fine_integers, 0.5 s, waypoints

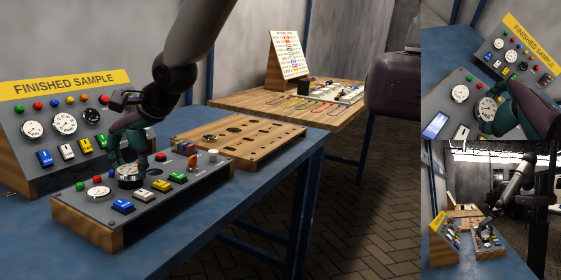R 541 268 53, 1 -2 -100, 100 -1 1, 53, tips 16 10 124, 24 77 125, 6 78 126, -10 43 56, -22 42 51. Base. Camera 58 682 335, 53 -78 -33, -82 -57 4
54092,26764,5301,22115,21997,-181,5285,1570,966,12450,2402,7747,12541,595,7756,12550,-1027,4272,5564,-2207,4188,5088,0,0,0

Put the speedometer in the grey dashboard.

54133,26741,3662,21786,22287,-142,3785,1605,3764,12048,2271,6427,12331,626,6331,12223,-1040,4298,5531,-2154,4144,5127,10,-1,-1
